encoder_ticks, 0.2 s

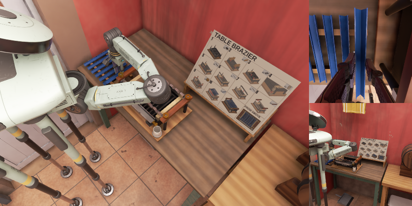R joints 37 104 -76 138 110 -89 86, 481 177 94, 0 0 -100, 28 -96 0, 21. Torso joints 619. Base. Camera 281 -621 1022, 25 48 -84, 89 -46 0
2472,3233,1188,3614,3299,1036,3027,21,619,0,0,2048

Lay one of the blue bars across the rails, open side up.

2497,3258,1290,3574,3390,974,2994,16,619,0,0,2048
